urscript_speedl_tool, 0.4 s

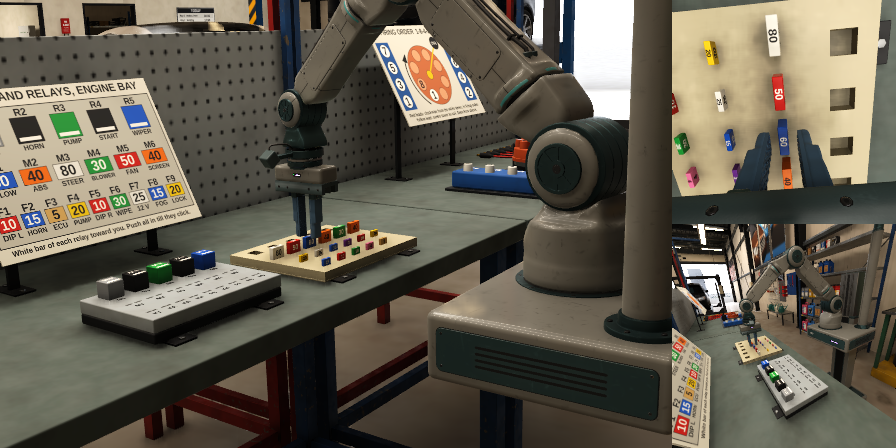R -63 343 1492, 1 100 0, -79 1 62, 24. Base. Camera 1247, -1 22 98, 100 4 0

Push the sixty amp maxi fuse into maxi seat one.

speedl(in_tool([0.001, 0.001, 0.024, 0.00, 0.00, 0.00]), a=5)
rq_move(200)
set_base([0.000, 0.000, 0.000])
